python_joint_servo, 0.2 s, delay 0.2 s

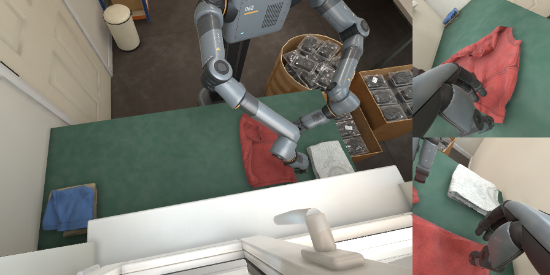R joints 80 35 -91 65 113 -34 -31, 695 -33 67, 3 0 -100, 45 89 1, 29, tips 17 24 124, 26 70 125, 6 70 125, -15 70 121. L joints 43 51 -49 99 91 -64 -47, 543 102 58, 0 0 -100, -1 100 0, 36, tips 16 -21 124, 26 -73 125, 6 -73 125, -15 -73 121. Torso joints 644. Base. Camera 796 -481 974, -35 13 -93, 33 94 1
right.servo_j([1.395, 0.614, -1.591, 1.134, 1.970, -0.599, -0.533])
right.gripper.move(0.029)
right.move_thumb(0.017, 0.024, 0.124)
right.move_index(0.026, 0.070, 0.125)
right.move_middle(0.006, 0.070, 0.125)
right.move_ring(-0.015, 0.070, 0.121)
left.servo_j([0.745, 0.884, -0.860, 1.731, 1.584, -1.111, -0.822])
left.gripper.move(0.036)
left.move_thumb(0.016, -0.021, 0.124)
left.move_index(0.026, -0.073, 0.125)
left.move_middle(0.006, -0.073, 0.125)
left.move_ring(-0.015, -0.073, 0.121)
torso.move(0.644)
base.move(0.000, 0.000, 0.000)

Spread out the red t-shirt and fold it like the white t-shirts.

right.servo_j([1.308, 0.445, -1.460, 0.842, 2.003, -0.704, -0.769])
right.move_index(0.026, 0.069, 0.124)
right.move_middle(0.006, 0.070, 0.124)
left.servo_j([0.739, 0.846, -0.877, 1.670, 1.596, -1.121, -0.919])
left.move_thumb(0.017, -0.021, 0.124)
left.move_index(0.026, -0.073, 0.124)
